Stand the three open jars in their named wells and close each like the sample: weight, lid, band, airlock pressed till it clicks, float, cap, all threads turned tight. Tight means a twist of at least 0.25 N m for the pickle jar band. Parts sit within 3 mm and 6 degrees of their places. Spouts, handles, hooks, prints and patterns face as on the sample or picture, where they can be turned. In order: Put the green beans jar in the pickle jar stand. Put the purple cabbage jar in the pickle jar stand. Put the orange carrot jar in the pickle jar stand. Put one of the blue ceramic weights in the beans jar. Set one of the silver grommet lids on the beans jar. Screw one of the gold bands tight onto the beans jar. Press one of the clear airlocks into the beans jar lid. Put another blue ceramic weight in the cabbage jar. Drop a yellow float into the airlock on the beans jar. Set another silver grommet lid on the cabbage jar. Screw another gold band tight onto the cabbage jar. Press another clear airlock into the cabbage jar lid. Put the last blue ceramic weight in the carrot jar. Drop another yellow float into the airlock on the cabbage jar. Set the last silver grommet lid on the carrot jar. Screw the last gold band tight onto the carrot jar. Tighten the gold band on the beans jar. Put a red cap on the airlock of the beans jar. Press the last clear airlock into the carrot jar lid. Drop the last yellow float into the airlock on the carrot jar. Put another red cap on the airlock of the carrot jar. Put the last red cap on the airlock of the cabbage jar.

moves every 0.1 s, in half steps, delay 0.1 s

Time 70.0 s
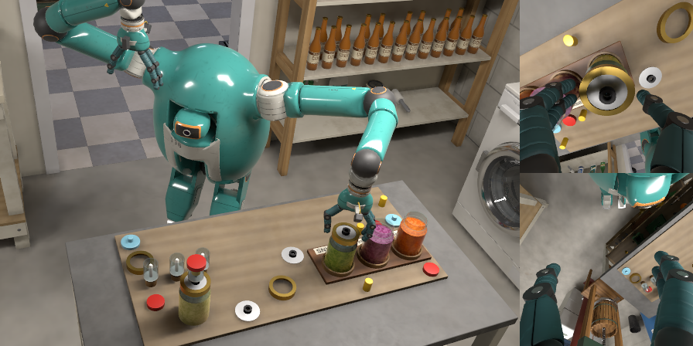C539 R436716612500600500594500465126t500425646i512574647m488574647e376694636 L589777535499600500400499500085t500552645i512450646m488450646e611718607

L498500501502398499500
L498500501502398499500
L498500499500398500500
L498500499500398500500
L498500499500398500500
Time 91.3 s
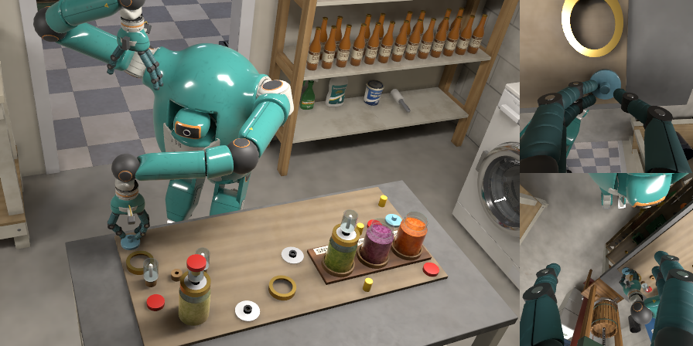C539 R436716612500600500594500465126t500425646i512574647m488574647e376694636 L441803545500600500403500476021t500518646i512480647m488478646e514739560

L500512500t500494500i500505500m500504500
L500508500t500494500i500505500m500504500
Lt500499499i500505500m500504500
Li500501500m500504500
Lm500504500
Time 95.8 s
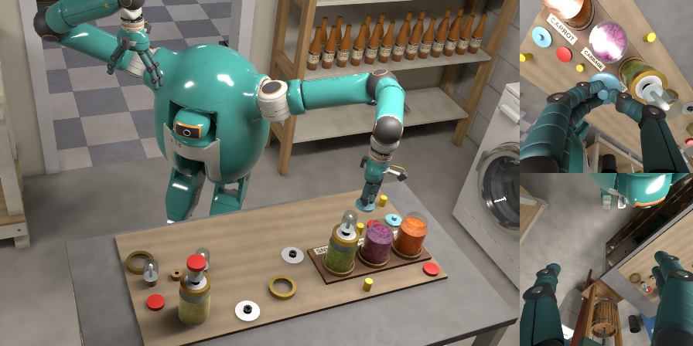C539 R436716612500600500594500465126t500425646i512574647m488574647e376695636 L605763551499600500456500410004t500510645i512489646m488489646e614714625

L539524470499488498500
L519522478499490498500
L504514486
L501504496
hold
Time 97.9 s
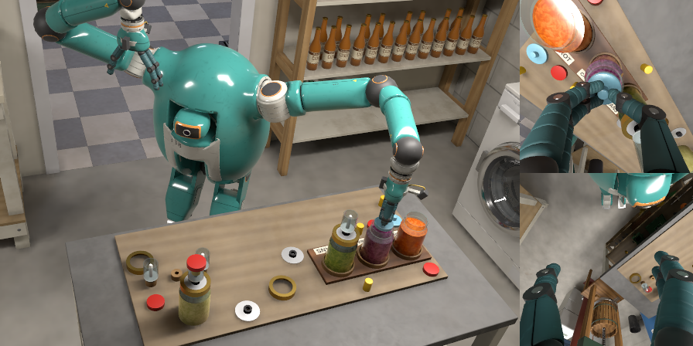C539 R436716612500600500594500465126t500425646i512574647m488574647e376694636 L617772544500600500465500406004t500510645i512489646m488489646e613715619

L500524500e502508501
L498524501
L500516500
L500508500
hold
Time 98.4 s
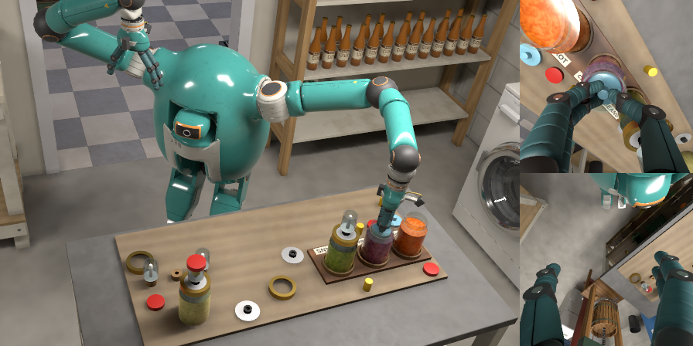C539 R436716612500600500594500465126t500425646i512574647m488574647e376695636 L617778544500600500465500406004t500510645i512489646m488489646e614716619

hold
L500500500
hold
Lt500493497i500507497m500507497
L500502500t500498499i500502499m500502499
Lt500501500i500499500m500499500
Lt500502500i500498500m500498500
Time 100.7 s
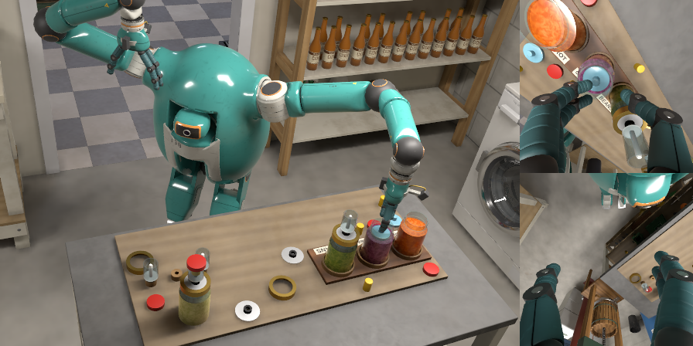C539 R436716612500600500594500465126t500425646i512574647m488574647e376695636 L614768536500600500466500406039t500529645i512473647m488473646e611717611

L474538418500496500500
L476560424500496500500
L483580440500496500500
L487590456498496501500
L492584473498496501500
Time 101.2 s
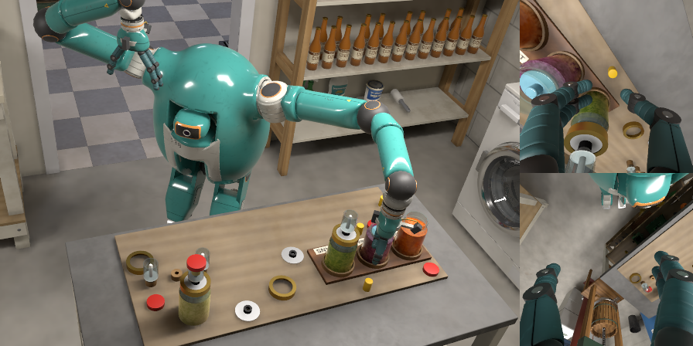C539 R436716612500600500594500465126t500425646i512574647m488574647e376695636 L609783519500600501470501405039t500528646i512473647m488472646e605722595

L496572485500496500500
L498554494500496500500
L499538498
L500518500
hold
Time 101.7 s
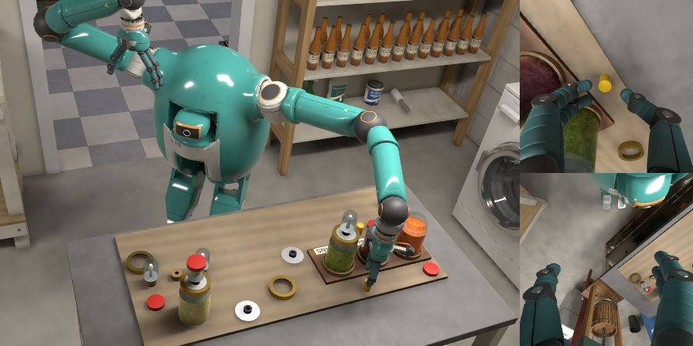C539 R436716612500600500594500465126t500425646i512574647m488574647e376695636 L608798516499600501472500404039t500528646i512473647m488472646e603728590

hold
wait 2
L500512500499500498500t500494500i500505500m500504501
L500522500e499498498
L500528500t500494500i500505500m500505500
L499524498t500494500i500505500m500506500
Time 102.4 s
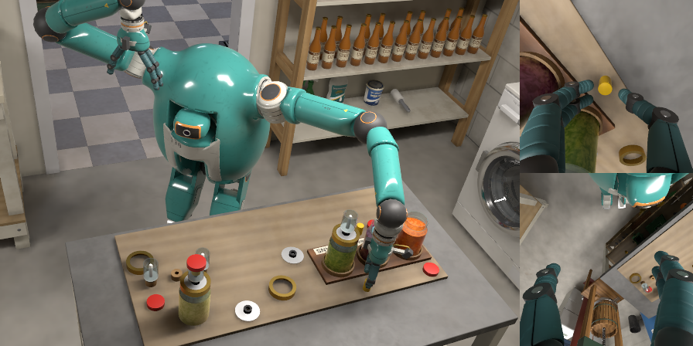C539 R436716612500600500594500465126t500425646i512574647m488574647e376695636 L608801516500600500472500404032t500524646i512476647m488475647e603728590

L500520500t500494500i500505500m500506500
L500510500t500494500i500505500m500506500
L500504500t500494500i500505500m500506500
Lt500494500i500505500m500506500
Lt500494500i500505500m500506500
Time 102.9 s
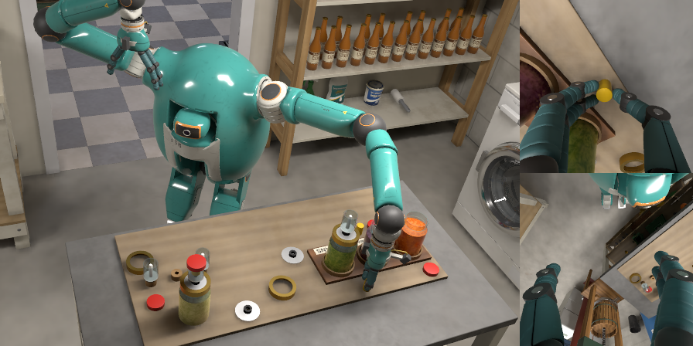C539 R436716612500600500594500465126t500425646i512574647m488574647e376694636 L608805516500600500472500404015t500515646i512483647m488483647e603729589

Lt500498499i500501499m500502499
Lt500495497i500503498m500504498
Lt500492496i500505498m500506497
Lt500493497
hold
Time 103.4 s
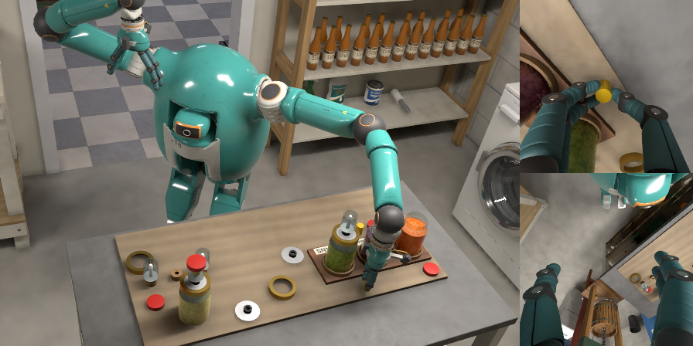C539 R436716612500600500594500465126t500425646i512574647m488574647e376694636 L608805516500600500472500404012t500513645i512484646m488485647e603729589

L500498500
L500492500t500494498i500504499m500504499
L500482500t500495498
L501466502500498500500
L501450502t500496499i500503499
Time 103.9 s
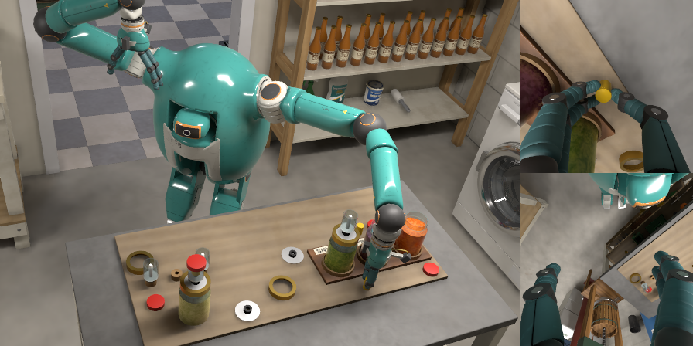C539 R436716612500600500594500465126t500425646i512574647m488574647e376694636 L608802516500600500472500404012t500513645i512484647m488485647e603728590

L499430502500498500500
L497414503500496500500m500504499
L495404506500496500500
L492400509500496500500m500503499
L487400512500496500500
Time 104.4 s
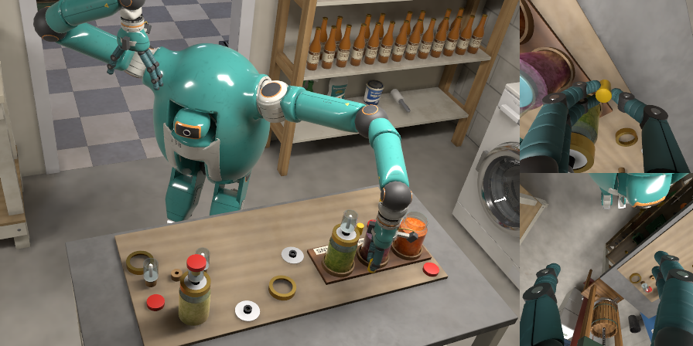C539 R436716612500600500594500465126t500425646i512574647m488574647e376694636 L608783517500600500475500403012t500514646i512484647m488485647e604723592

L484400517
L479402523500498500500
L473406529500496500500
L461416538502496499500
L451430547502496499500
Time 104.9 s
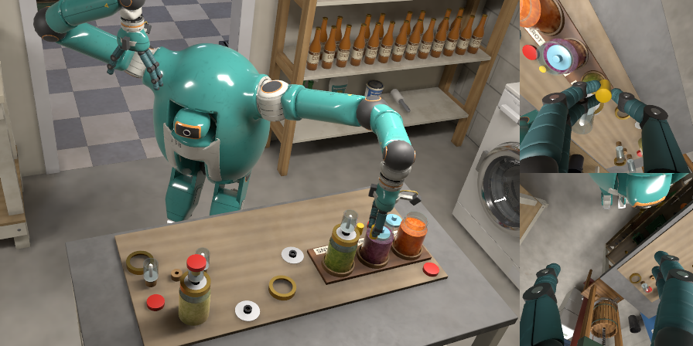C539 R436716612500600500594500465126t500425646i512574647m488574647e376694636 L603757522500600499478499402012t500514646i512484647m488485647e604718595

L450458550
L455486544501496502500
L468508532
L480518518
L490514509502498499500
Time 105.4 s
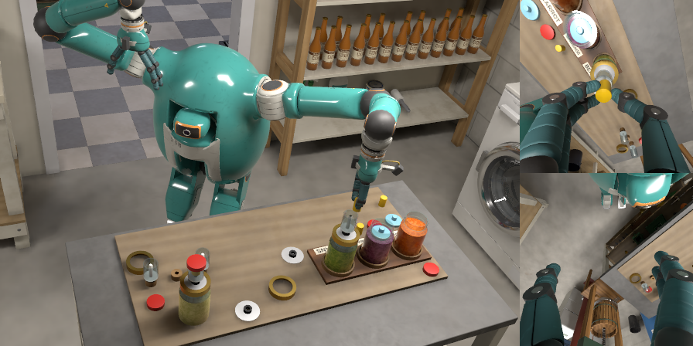C539 R436716612500600500594500465126t500425646i512574647m488574647e376694636 L591748533500600499482499402012t500514646i512484647m488485647e607716602

L497506503
hold
hold
hold
L498510494
L497518490502500501500
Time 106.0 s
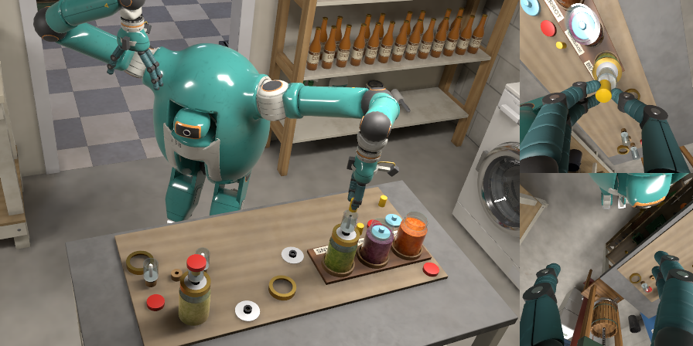C539 R436716612500600500594500465126t500425646i512574647m488574647e376694636 L590749534501600500483500402012t500514646i512484647m488485647e608716603

L498522492
L499520496
L500518500
L501520502
L500516500
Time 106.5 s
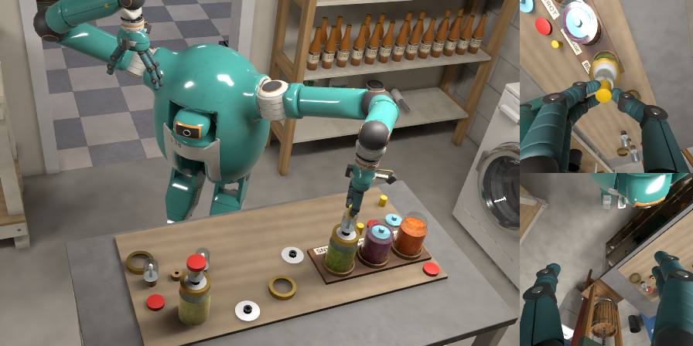C539 R436716612500600500594500465126t500425646i512574647m488574647e376694636 L589755533500600501483501402012t500514646i512484647m488485647e608717602

L500508500
hold
L500502500
hold
hold
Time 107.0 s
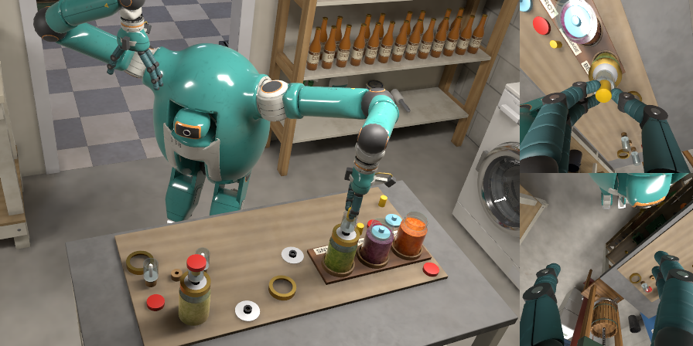C539 R436716612500600500594500465126t500425646i512574647m488574647e376694636 L589757533500600501483501402012t500514646i512484647m488485647e608717603

Lt500497499i500502499m500503499
L502502501t500499500i500501500m500501500
Lt500501500i500499500m500499500
L500500500t500502500i500498500m500497500
R500500500 L500496500t500503500i500496500m500496500
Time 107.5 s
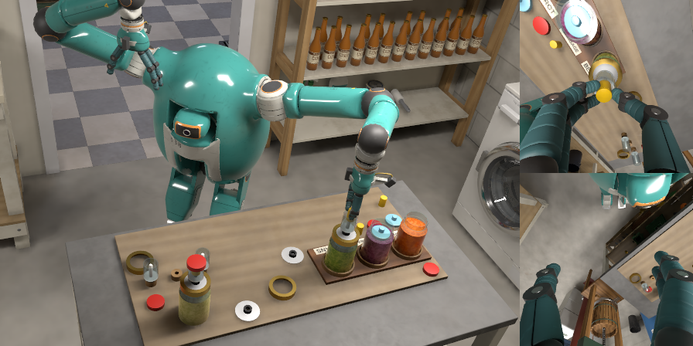C539 R436716612500600500594500465126t500425646i512574647m488574647e376694636 L589757533500600501483501402014t500515646i512484647m488484647e608717603

L500488500t500504500i500495500m500495500
L500476500t500505500i500497500m500497500
L500470500t500503499i500501500m500499500
L500480500i500501500
Lm500501500
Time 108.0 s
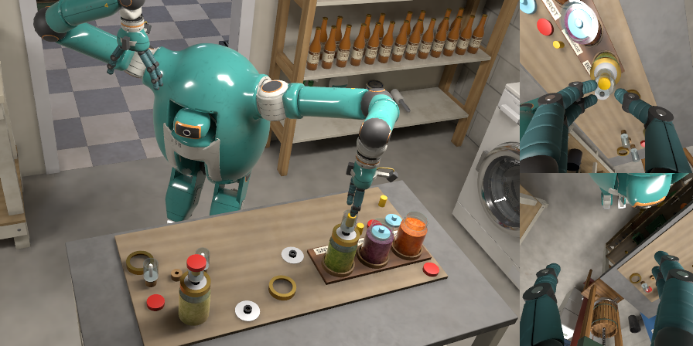C539 R436716612500600500594500465126t500425646i512574647m488574647e376694636 L589752533500600501483501402023t500520646i512480647m488480647e608716602

L500500500
hold
hold
hold
hold
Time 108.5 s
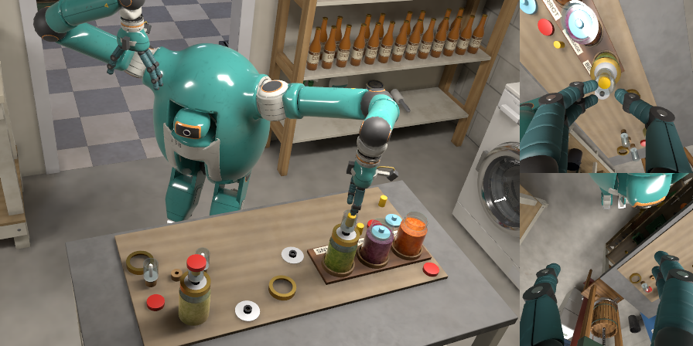C539 R436716612500600500594500465126t500425646i512574647m488574647e376694636 L589752533500600501483501402023t500520645i512480647m488481647e608716602

hold
hold
hold
hold
hold
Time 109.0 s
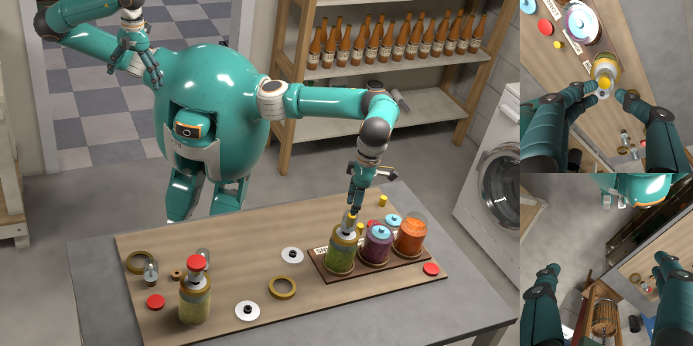C539 R436716612500600500594500465126t500425646i512574647m488574647e376694636 L589752533500600501483501402023t500520645i512480647m488481647e608716602

hold
L498492501t500505500i500495500m500495500
L495486497t500508500i500492500m500492500
L479488485
L461498472
L443512460e473500456
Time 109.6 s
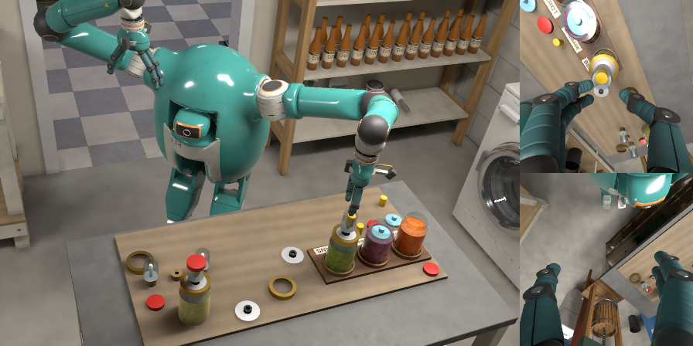C539 R436716612500600500594500465126t500425646i512574647m488574647e376694636 L586750531500600501483501402037t500527645i512474647m488474647e606716600

L430524454500498500500e467500451
L422534448e461504445
L422542446500498500500e457508444
L422548448500498500500
L422550448
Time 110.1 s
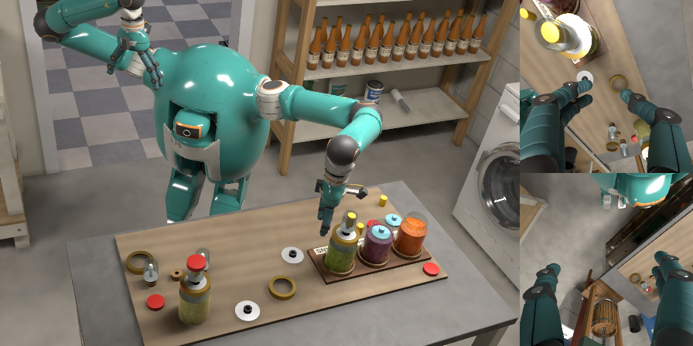C539 R436716612500600500594500465126t500425646i512574647m488574647e376695636 L565760517500600501484501401038t500528645i512473647m488473647e595718583

L425554449498498501500
L425558449498496501500
L427562450
L430564452500498500500
L433568455
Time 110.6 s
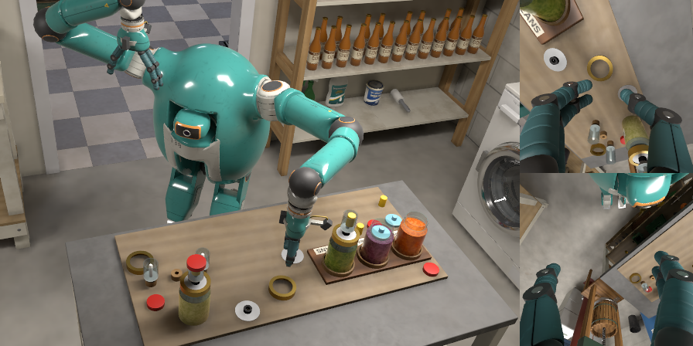C539 R436716612500600500594500465126t500425646i512574647m488574647e376695636 L545775504500600501486501401038t500528645i512473647m488473647e580724569

L435570456498498499500
L438576458
L441576461498498501500
L453570468
L464558475500498500500
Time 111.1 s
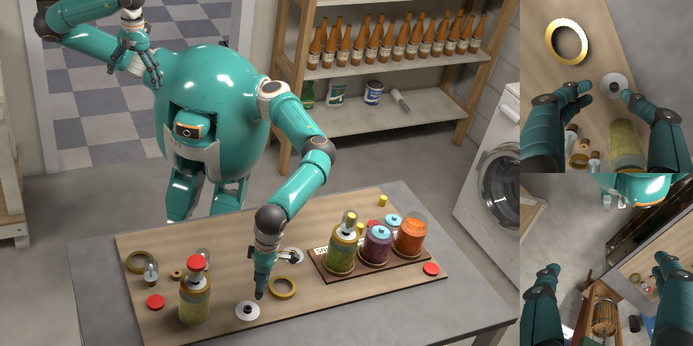C539 R436716612500600500594500465126t500425646i512574647m488574647e376695636 L529795493500600501488501401038t500528645i512473647m488473647e562735560

L476546482500498500500
L484532488498498501500
L492516494
hold
hold
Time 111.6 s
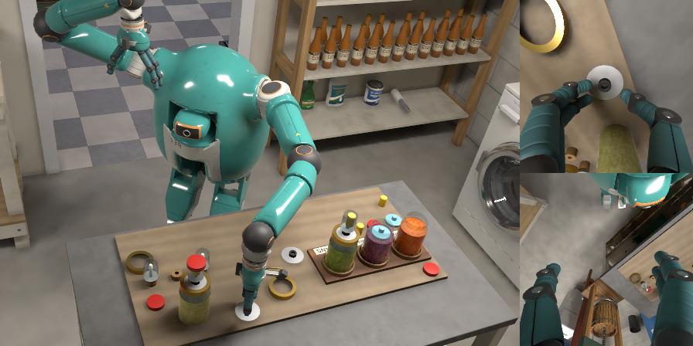C539 R436716612500600500594500465126t500425646i512574647m488574647e376695636 L525802490500600500489500401038t500528645i512473647m488473647e556739558

hold
L500500500
L500506500t500495500i500505500m500506500
L500516500
L501524502t500495500i500505500m500506500
L498524501t500495500i500505500m500506500
L500520500t500495500i500505500m500506500
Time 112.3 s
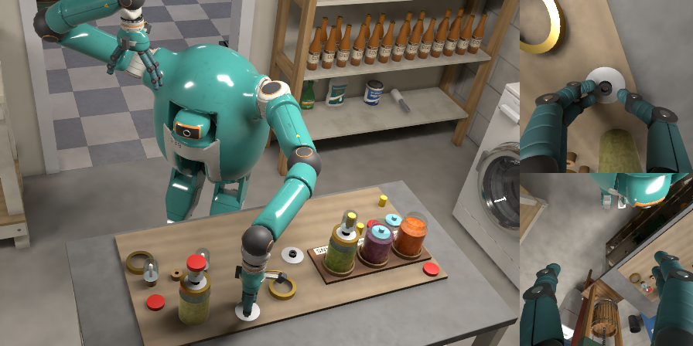C539 R436716612500600500594500465126t500425646i512574647m488574647e376695636 L525806490500600500489500401028t500523645i512477647m488479647e557740558

L500514500t500495500i500505500m500506500
Lt500495500i500505500m500506500
Lt500495500i500505500m500506500
Lt500495500i500505500m500506500
Lt500501500i500505500m500506500
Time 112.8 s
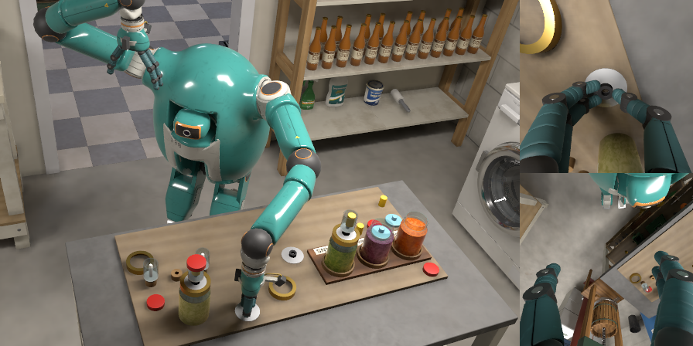C539 R436716612500600500594500465126t500425646i512574647m488574647e376695636 L525808490500600500489500401013t500516646i512485647m488487647e556742558

Lt500497499i500502499m500503499
Lt500492496i500505497m500505497
Lt500486494i500507496m500507496
Lt500486494i500509496m500509496
Lt500487495i500509497
hold
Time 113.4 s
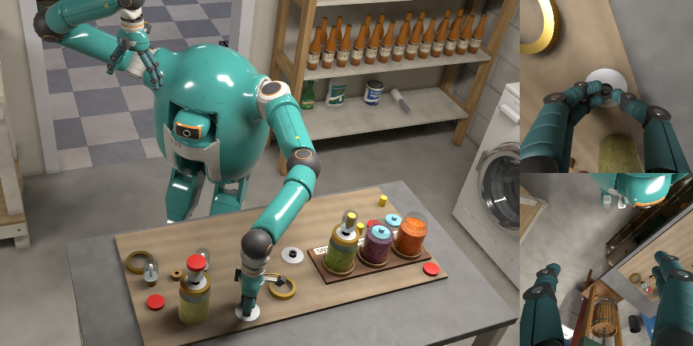C539 R436716612500600500594500465126t500425646i512574647m488574647e376695636 L525808490500600500489500401011t500515645i512486646m488489646e556742558

hold
L500492500
L504486499
L521482492500498500500
L539484484
L563482482500496500500
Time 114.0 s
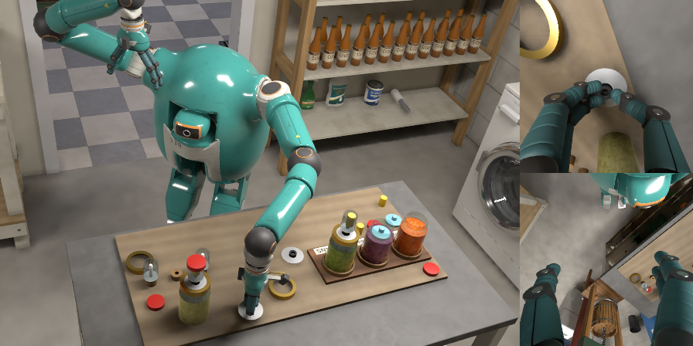C539 R436716612500600500594500465126t500425646i512574647m488574647e376695636 L528805489500600500490500401010t500515645i512486646m488489646e557741558

L580478483
L593472492500496500500
L598466501500496500500
L598462507500496500500
L597460511500496500500
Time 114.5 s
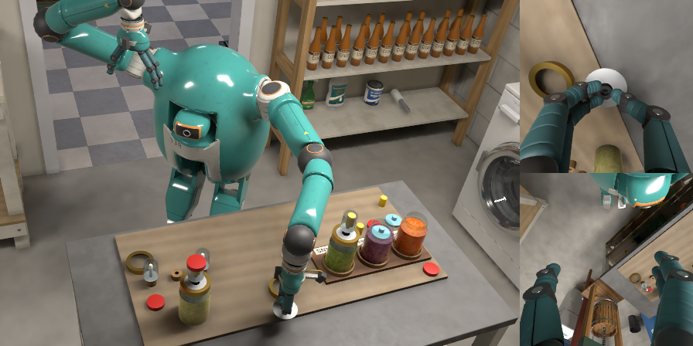C539 R436716612500600500594500465126t500425646i512574647m488574647e376695636 L554797487500600500494500400010t500515645i512486646m488489646e566737561

L596460516500496500500
L595458520500496500500
L594456523500496500500
L591454526500494500500
L591454532
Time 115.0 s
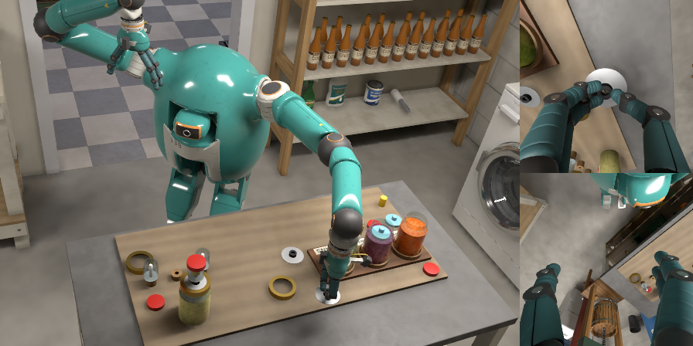C539 R436716612500600500594500465126t500425646i512574647m488574647e376695636 L579785493500600500498500400010t500515645i512486646m488489646e579731567

L588456539500496500500
L583458549500496500500
L575460559500496500500
L571464571500496500500
L565468579500496500500
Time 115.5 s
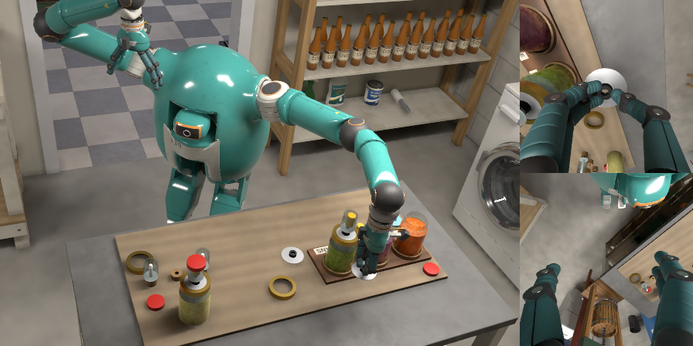C539 R436716612500600500594500465126t500425646i512574647m488574647e376695636 L599775505500600500501500400010t500515645i512486646m488489646e591726577

L556472584502496499500
L549476590502496499500
L542484594500494500500
L536490596500494500500
L525496586
